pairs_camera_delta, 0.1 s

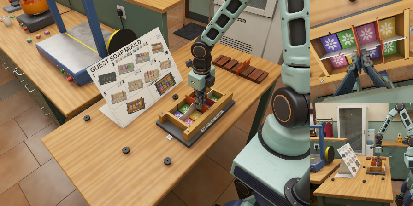R 192 6 963, 11 71 70, 71 -54 44, 1. Base. Camera 774, -10 -70 -70

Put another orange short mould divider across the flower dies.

position x=+0 y=+4 z=+3 rotation rx=+0.1 ry=+0.0 rz=+0.0 grip=-1 | base forward=+0 left=+0 turn_left=+0.0
